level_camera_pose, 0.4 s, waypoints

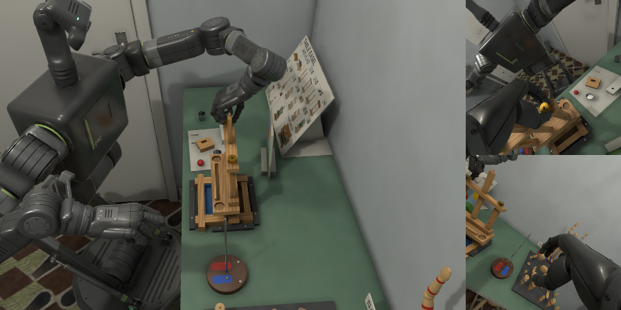R -183 711 473, 42 91 6, 90 -42 14, 46, tips 15 16 124, 24 77 125, 6 77 125, -10 40 66, -21 39 59. L -14 730 885, 0 100 0, 100 0 -8, 14, tips 15 -33 124, 25 -61 125, 7 -64 125, -10 -43 56, -22 -42 51. Base. Camera 1021, 0 71 71, 100 0 0
R454678368542591506590458514046t500500500i500500500m500500500r500500500l500500500 L497683471500600500600500492014t500500500i500500500m500500500r500500500l500500500 B500500500

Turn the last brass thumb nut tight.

L497683471500600500600500492017t500502500i500499500m500499500l501501501
